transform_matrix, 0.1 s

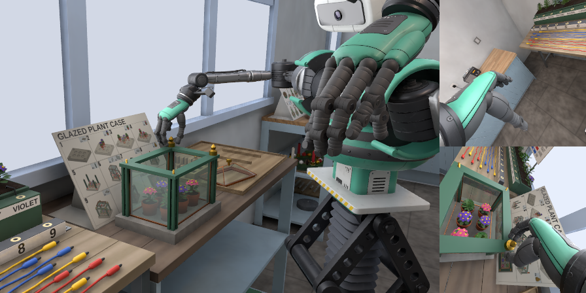R 434 -397 211, 0 -2 -100, 90 43 -1, 32, tips 15 23 124, 24 70 125, 6 70 125, -10 40 66, -21 39 59. L 299 484 450, 0 1 -100, -91 -42 0, 96, tips 15 12 123, 21 -106 124, 4 -106 125, -13 -107 122, -28 -104 102. Base. Camera 528 887 550, -19 -95 -26, -98 18 5
right matrix: -0.427 0.904 0.000 0.434 0.904 0.427 -0.015 -0.397 -0.014 -0.007 -1.000 0.211; gripper: 0.032; thumb: 0.015 0.023 0.124; index: 0.024 0.070 0.125; middle: 0.006 0.070 0.125; ring: -0.010 0.040 0.066; little: -0.021 0.039 0.059
left matrix: 0.418 -0.908 -0.003 0.299 -0.908 -0.418 0.006 0.484 -0.007 0.000 -1.000 0.450; gripper: 0.096; thumb: 0.015 0.012 0.123; index: 0.021 -0.106 0.124; middle: 0.004 -0.106 0.125; ring: -0.013 -0.107 0.122; little: -0.028 -0.104 0.102
base: 0.000 0.000 0.000

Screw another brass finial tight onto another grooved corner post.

right matrix: -0.755 0.655 0.001 0.434 0.655 0.755 -0.009 -0.397 -0.007 -0.006 -1.000 0.210; middle: 0.007 0.070 0.125
left matrix: 0.418 -0.908 -0.004 0.299 -0.908 -0.418 0.006 0.485 -0.007 0.001 -1.000 0.450
